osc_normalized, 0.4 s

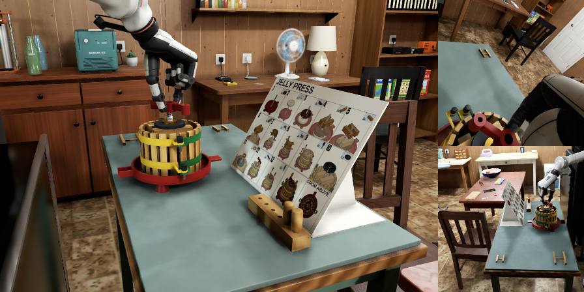R 678 -76 225, 3 1 -100, 91 41 4, 14, tips 22 42 177, 22 91 178, 9 64 89, -14 61 79, -31 60 73. Base. Camera 354 -974 414, 44 84 -31, 89 -46 0

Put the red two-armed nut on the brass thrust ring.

[-0.001, -0.001, -0.057, 0.000, 0.000, 0.000, 1.00, 0.000, 0.000, 0.000, 0.000, 0.000, 0.000, 0.000, 0.000, 0.000, 0.000, 0.000, 0.000, 0.000, 0.000, 0.000, 0.000, 0.000, 0.000]
